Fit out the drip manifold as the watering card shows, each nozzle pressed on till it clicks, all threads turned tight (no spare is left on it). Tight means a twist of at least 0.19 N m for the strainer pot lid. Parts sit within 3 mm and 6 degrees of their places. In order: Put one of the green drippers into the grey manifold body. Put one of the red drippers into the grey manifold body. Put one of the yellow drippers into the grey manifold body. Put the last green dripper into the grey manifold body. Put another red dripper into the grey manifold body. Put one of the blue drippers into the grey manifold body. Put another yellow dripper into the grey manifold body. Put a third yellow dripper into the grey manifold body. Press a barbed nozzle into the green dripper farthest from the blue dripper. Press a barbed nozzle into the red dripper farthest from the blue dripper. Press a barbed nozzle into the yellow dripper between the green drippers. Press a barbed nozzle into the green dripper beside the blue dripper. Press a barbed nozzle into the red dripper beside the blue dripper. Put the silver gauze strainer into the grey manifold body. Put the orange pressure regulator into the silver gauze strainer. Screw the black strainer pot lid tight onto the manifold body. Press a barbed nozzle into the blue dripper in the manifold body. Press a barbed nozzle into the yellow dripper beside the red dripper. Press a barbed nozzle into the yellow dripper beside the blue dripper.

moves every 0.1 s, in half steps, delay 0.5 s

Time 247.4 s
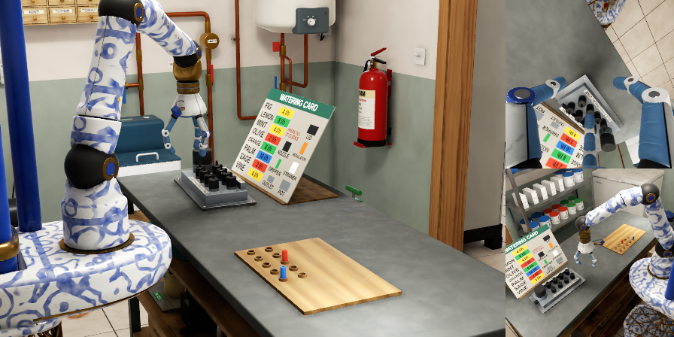C514 R456604724500600500430500571079t500452646i541524646m459523646e427511654

done
